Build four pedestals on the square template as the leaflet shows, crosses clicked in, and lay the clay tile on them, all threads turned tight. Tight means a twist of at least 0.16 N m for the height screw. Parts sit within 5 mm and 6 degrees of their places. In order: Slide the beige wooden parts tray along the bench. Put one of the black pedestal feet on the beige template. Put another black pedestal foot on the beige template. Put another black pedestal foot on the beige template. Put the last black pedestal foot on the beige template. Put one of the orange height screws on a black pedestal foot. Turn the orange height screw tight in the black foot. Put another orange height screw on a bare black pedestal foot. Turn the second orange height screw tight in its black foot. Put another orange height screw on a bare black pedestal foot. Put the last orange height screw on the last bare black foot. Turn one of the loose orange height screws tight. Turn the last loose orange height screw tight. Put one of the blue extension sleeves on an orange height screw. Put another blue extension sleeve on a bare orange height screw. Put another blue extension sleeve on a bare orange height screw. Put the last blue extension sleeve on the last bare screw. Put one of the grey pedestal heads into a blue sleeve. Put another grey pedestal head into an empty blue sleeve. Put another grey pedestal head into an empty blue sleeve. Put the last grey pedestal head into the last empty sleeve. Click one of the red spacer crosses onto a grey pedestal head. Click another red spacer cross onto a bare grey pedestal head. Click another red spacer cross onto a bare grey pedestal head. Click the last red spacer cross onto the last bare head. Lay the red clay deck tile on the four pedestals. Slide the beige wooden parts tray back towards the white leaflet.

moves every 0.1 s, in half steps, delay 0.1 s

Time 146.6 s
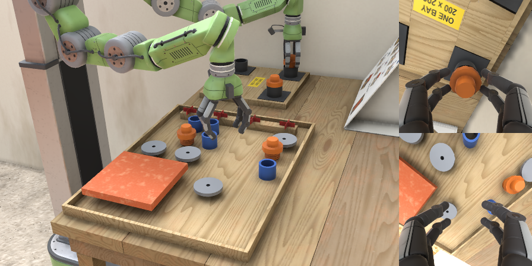C527 R508639528501600500594500533061t519462647i518538647m482538647r482462647e447599567 L580657700500600500499500600056t518536646i518464646m482464646r482537646e506608695

L504502498500394500500
L504502498500394500500
L504502498500394500500
L502506499500394500500t500497500i500502500m500503500r500497500
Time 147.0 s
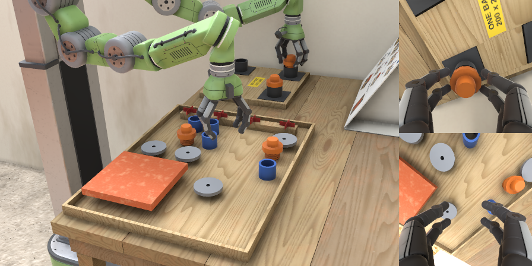C527 R508639528501600500594500533061t519462647i518538647m482538647r482462647e447599567 L580657700500600500430500571056t518536646i518464646m482464646r482537646e506609695

L502504499500394500500t500495500i500505500m500505500r500495500
L504502498500402500500
L504502498500436500500t500495500i500505500m500505500r500495500
Lt500495500i500504500m500505500r500496500
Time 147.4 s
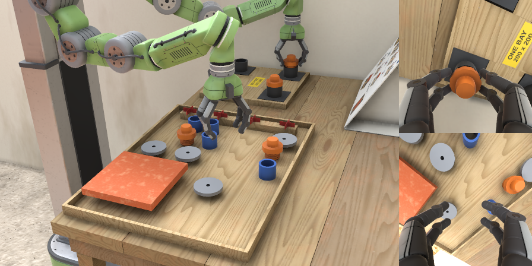C527 R508639528501600500594500533061t519462647i518538647m482538647r482462647e447599567 L580657700500600500400500505049t518532646i518467646m482467646r482533646e506609695

L502504499500496500500t501500500i500504500m500505500r500495500
Lt500501500i500500501m500500501r500501500
L504502498500508500500t500496499i500505499m500506499r500495499
L504504498500542500500t500491498i500511498m500512497r500489498
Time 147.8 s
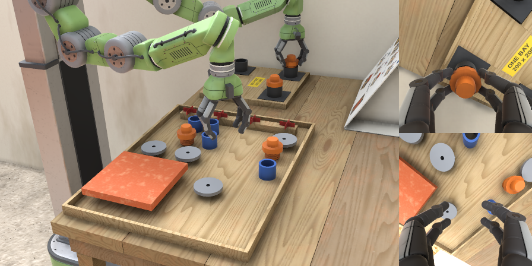C527 R508639528501600500594500533061t519462647i518538647m482538647r482462647e447599567 L580657700500600500400500493046t519531647i518469647m482470647r482531647e506609695

L502506499500580500500t500488497i500516496m500516495r500484496
L502504499500602500500m500515496r500484496
L502504499500606500500
L502504499500606500500
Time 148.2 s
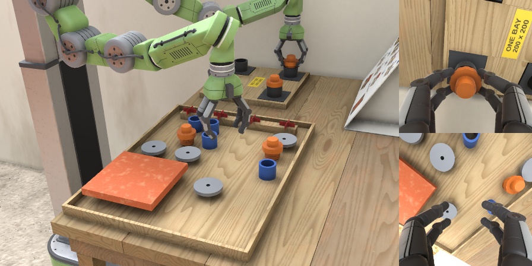C527 R508639528501600500594500533061t519462647i518538647m482538647r482462647e447599567 L580657700500600500408500540042t519529646i518471646m482471646r482529646e505609695

L502504499501606502500
L504504498501606502500
L504504498500606500500
L504504498500606500500
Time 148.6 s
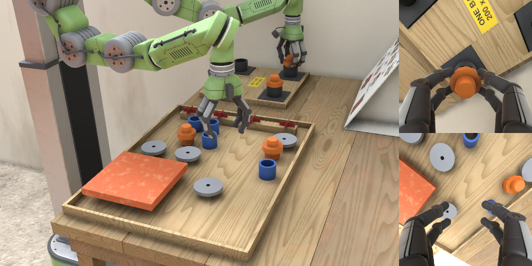C527 R508639528501600500594500533061t519462647i518538647m482538647r482462647e447599567 L580658700500600500461500592042t519529646i518471646m482472646r482529646e506608695

L504504498500606500500
L504504498500608500500
L504504500500606500500
L504504500502606499500
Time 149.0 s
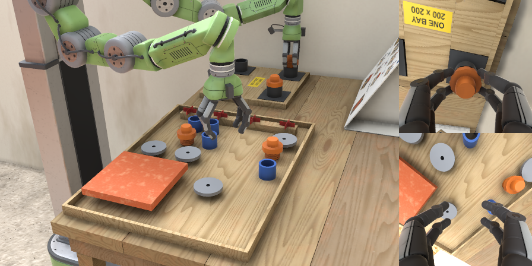C527 R508639528501600500594499533061t519462647i518538647m482538647r482462647e447599567 L580658700500600500536500593042t519529646i518471646m482472646r482529646e505607695

L504504498502600499500
L504504498500564500500
Lt500493499i500511498m500511498r500489498
L504502498500504500500t500498499i500504499m500504499r500496499
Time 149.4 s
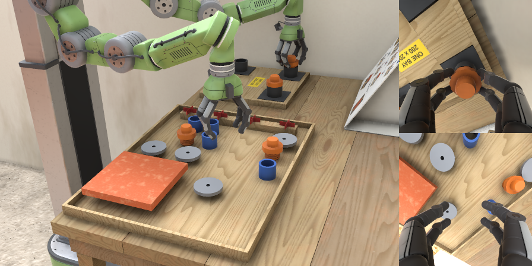C527 R508639528501600500594499533061t519462647i518538647m482538647r482462647e447599567 L580658700500600500585500552042t519529646i518471646m482472646r482529646e505606695

Lt500501500i500499500m500499500r500501500
Lt500501500i500499500m500499500r500501500
Lt500502500i500498500m500498500r500502500
Lt500502500i500498500m500498500r500502500
Lt500506500i500495500m500494500r500505500
Li500495500
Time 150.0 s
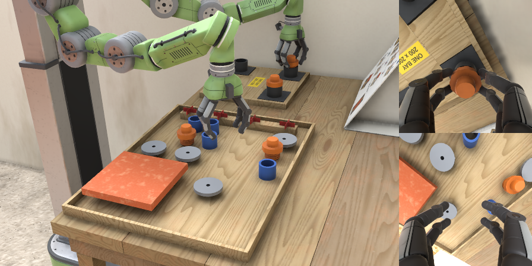C527 R508639528501600500594500533061t519462647i518538647m482538647r482462647e447599567 L580658700500600500586500551047t519532646i518468646m482469646r482532646e505606695

hold
Li500498500
L502502499500492500500
L502502499500458500500
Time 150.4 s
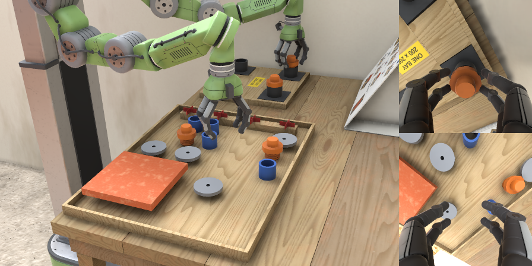C527 R508639528501600500594500533061t519462647i518538647m482538647r482462647e447599567 L580658700500600500586500551056t519536646i518464646m482464646r482536646e505606695

L502502499500420500500
L504504498500398500500
L504504498500394500500
L502504499500394500500
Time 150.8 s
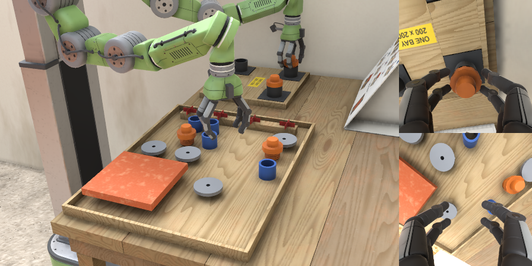C527 R508639528501600500594500533061t519462647i518538647m482538647r482462647e447599567 L580658700500600500553500585057t519537646i518464646m482464646r482536646e505607695

L502502499500394500500
L502502499500394500500
L504502498500394500500
L504504498498394501500
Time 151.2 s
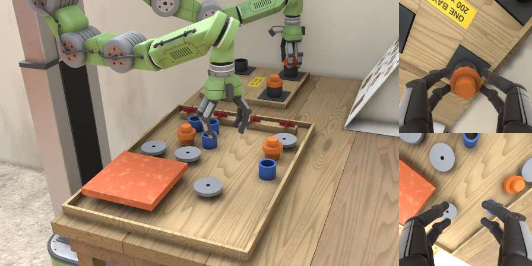C527 R508639528501600500594500533061t519462647i518538647m482538647r482462647e447599567 L580658700500600500480500598057t519537646i518464646m482464646r482536646e505608695

L504504498498394501500
L502504499500394500500
L502502499500394500500t500498500i500503500m500503500r500498500
L502502499500394500500t500495500i500505500m500505500r500495500
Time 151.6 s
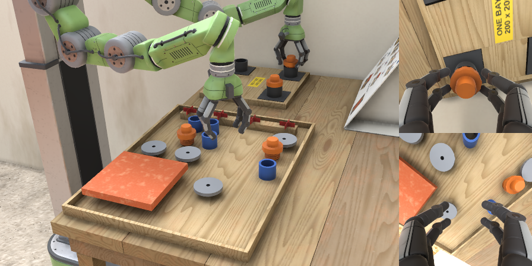C527 R508639528501600500594500533061t519462647i518538647m482538647r482462647e447599567 L580658700500600500417500557057t519537646i518464646m482464646r482536646e505609695

L504502498500402500500
L504504498500436500500t500496500i500505500m500505500r500495500
Lt500496500i500505500m500505500r500496500
Lt500496500i500505500m500505500r500496500
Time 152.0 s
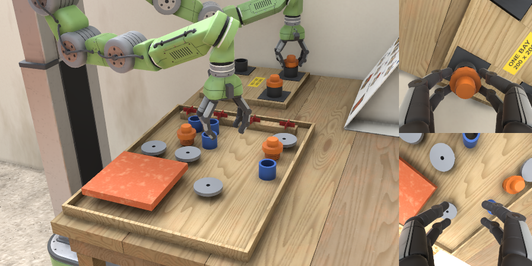C527 R508639528501600500594500533061t519462647i518538647m482538647r482462647e447599567 L580658700500600500400500495048t519532646i518468646m482468647r482532646e505610695

Lt500496500i500505500m500499500r500501500
L502502499501508502500t500498500i500504499m500505499r500496499
L502504499501542502500t500494499i500510498m500511498r500490498
L502504499500580500500t499490497i500515495m500517495r500483496
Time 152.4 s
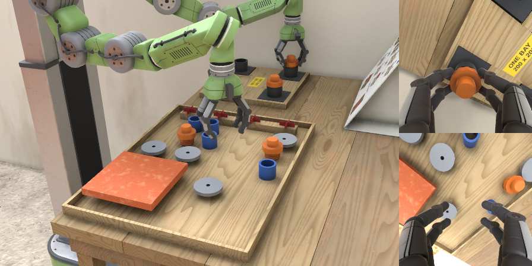C527 R508639528501600500594500533061t519462647i518538647m482538647r482462647e447599567 L580658700500600500400500495043t519530647i518470647m482469647r482531646e506609695

L502504499500602500500i500515496m500516496
L502504499500606500500m500515496
L502504499500606500500t500491498
L504504498500606500500
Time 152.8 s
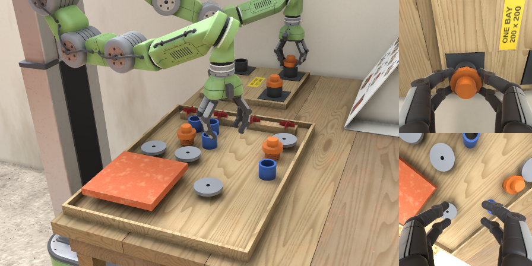C527 R508639528501600500594500533061t519462647i518538647m482538647r482462647e447599567 L580658700500600500418500557041t519529646i518472646m482471646r482530646e505609695

L504504498500606500500
L504504498500606500500
L504504498500606500500
L504504498500608500500e496504502
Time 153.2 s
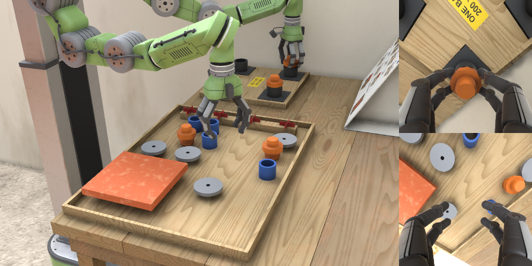C527 R508639528501600500594499533061t519462647i518538647m482538647r482462647e447599567 L580658700500600500480500598041t519529646i518472646m482471646r482530646e505608695

L504504500500608500500
L504504500500606500500
L504504500500606500500
L504504498500598500500
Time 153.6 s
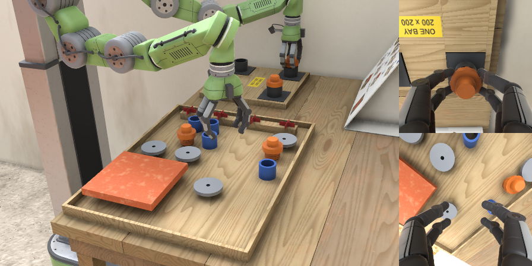C527 R508639528501600500594500533061t519462647i518538647m482538647r482462647e447599567 L580658700500600500553500585041t519529646i518472646m482471646r482530646e505608695

L504504498500564500500
Lt499493499i500510498m500511498r500489498
Lt500498499i500504499m500504499r500496499
L504502498t500501500i500499500m500499500r500501500
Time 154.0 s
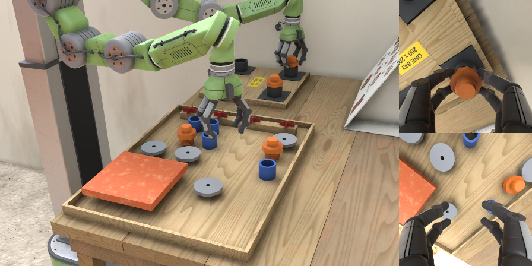C527 R508639528501600500594499533061t519462647i518538647m482538647r482462647e447599567 L580658700500600500586500551041t519529646i518472646m482471646r482530646e505607695

Lt500501500i500499500m500499500r500501500
Lt500502500i500498500m500498500r500502500
Lt500502500i500498500m500498500r500502500
Lt500506500i500494500m500495500r500506500
Li500493500m500495500r500505500
Lt499504500i500495500r500503500
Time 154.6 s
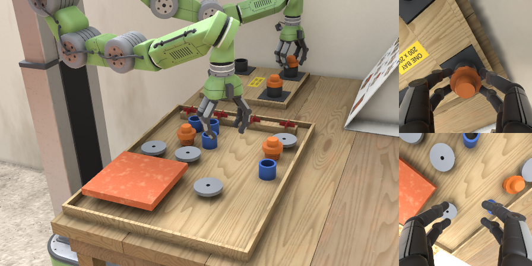C527 R508639528501600500594500533061t519462647i518538647m482538647r482462647e447599567 L580658700500600500586500551051t519534646i518467646m482467647r482534646e505607695

hold
L502502499500494500500
L502502499500458500500
L502504499500420500500
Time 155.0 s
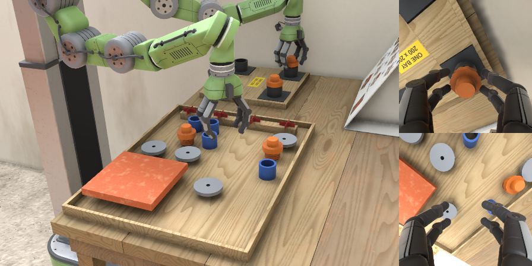C527 R508639528501600500594500533061t519462647i518538647m482538647r482462647e447599567 L580658700500600499584500555057t518536646i518464646m482464646r482536646e505607695

L504504498501398502500
L504502498501394502500
L504502498500394500500
L502504499500394500500
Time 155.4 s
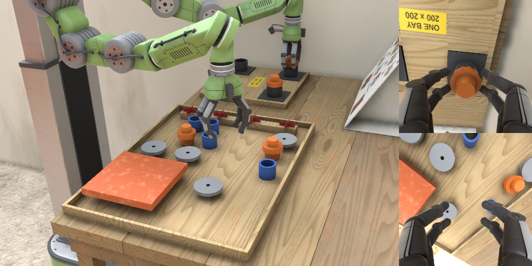C527 R508639528501600500594500533061t519462647i518538647m482538647r482462647e447599567 L580658700500600500527500596057t518537646i518464646m482464646r482536646e505608695

L502502499500394500500
L502502499500394500500
L503504496500394500500
L504504498500394500500
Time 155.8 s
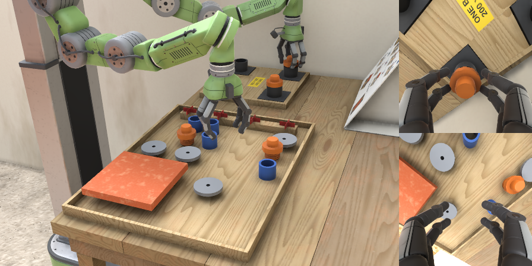C527 R508639528501600500594500533061t519462647i518538647m482538647r482462647e447599567 L580658700500600500453500588057t518537646i518464646m482464646r482536646e505609695

L504504498500394500500
L504502500500394500500t500497500i500503500m500503500r500497500
L502502499500394500500t500495500i500505500m500505500r500495500
L502502499500402500500
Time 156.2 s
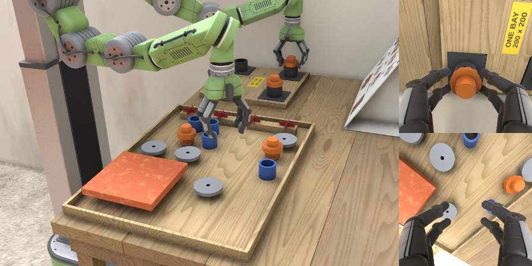C527 R508639528501600500594500533061t519462647i518538647m482538647r482462647e447599567 L580658700500600500405500531055t518535646i518464646m482465647r482535646e505610695

L502504499500436500500t500495500i500505500m500505500r500495500
Lt500495500i500505500m500505500r500496500
L504502498i500505500m500505500r500495500
Lt500499500i500501500m500502500r500499500
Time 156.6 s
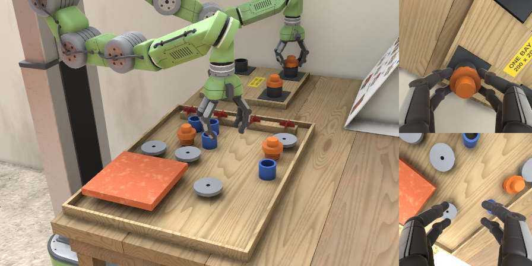C527 R508639528501600500594500533061t519462647i518538647m482538647r482462647e447599567 L580658700500600500400500494045t518530646i518469646m482469647r482531646e505610695

L504502498500508500500t500496499i500507499m500507499r500493499
L501504497500542500500t500492498i500512497m500513497r500487497
L501506497500580500500t500489497i500516496m500516496r500484496
L502504499500602500500i500514496
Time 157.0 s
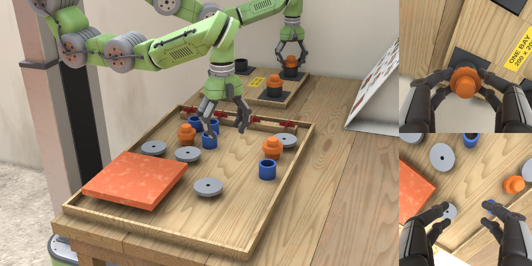C527 R508639528501600500594500533061t519462647i518538647m482538647r482462647e447599567 L580658700500600500401500513042t518529646i518471646m482471647r482530646e505610695

L502504499501606502500m500514496
L504504498501606502500t500491498
L504504498500606500500
L504504498500606500500
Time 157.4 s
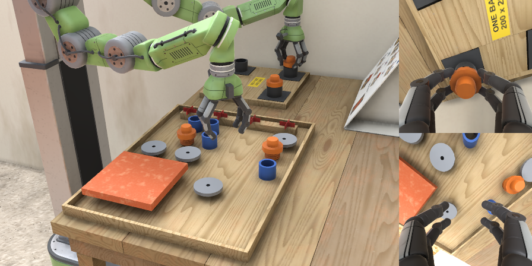C527 R508639528501600500594500533061t519462647i518538647m482538647r482462647e447599567 L580659700500600500437500578041t519529646i518471646m482471646r482529646e505609695

L502504499500606500500
L504504498500606500500
L504504498500606500500
L504504498500606500500
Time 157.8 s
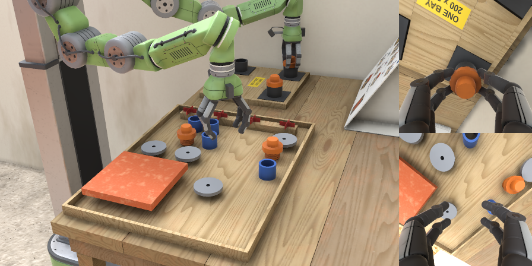C527 R508639528501600500594500533061t519462647i518538647m482538647r482462647e447599567 L580659700500600500508500600041t519529646i518471646m482471646r482529646e505609695

L504504500500606500500
L504504500500606500500
L504504498500600500500
L504504498502564499500
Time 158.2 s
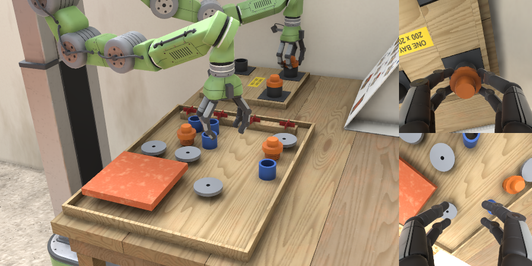C527 R508639528501600500594499533061t519462647i518538647m482538647r482462647e447599567 L580659700500600500575500567041t519529646i518471646m482471646r482529646e505607695

L504502498502526499500t500493499i500510498m500510498r500489498
Lt500498499i500503499m500504499r500496499
Lt500501500i500499500m500499500r500501500
Lt500501500i500499500m500499500r500501500
Lt500502500i500499500m500498500r500502500
